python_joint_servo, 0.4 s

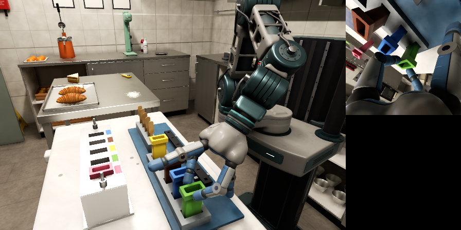R joints 21 -81 7 127 38 26 -43, 549 144 962, 58 -9 -81, 16 99 0, 27, tips 0 -22 157, 121 0 141, 0 24 157, -122 0 140. Torso joints 569. Base. Camera 776 420 1297, -48 -77 -41, -85 53 0
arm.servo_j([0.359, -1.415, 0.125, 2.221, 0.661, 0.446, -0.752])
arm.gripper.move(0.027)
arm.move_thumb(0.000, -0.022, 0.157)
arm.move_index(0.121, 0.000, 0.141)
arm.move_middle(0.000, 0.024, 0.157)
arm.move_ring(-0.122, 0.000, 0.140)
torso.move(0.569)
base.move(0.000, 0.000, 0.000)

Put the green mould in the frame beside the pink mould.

arm.servo_j([0.350, -1.408, 0.072, 2.191, 0.689, 0.512, -0.809])
arm.gripper.move(0.011)
arm.move_thumb(0.000, -0.013, 0.153)
arm.move_index(0.110, 0.000, 0.149)
arm.move_middle(0.000, 0.009, 0.150)
arm.move_ring(-0.110, 0.000, 0.149)
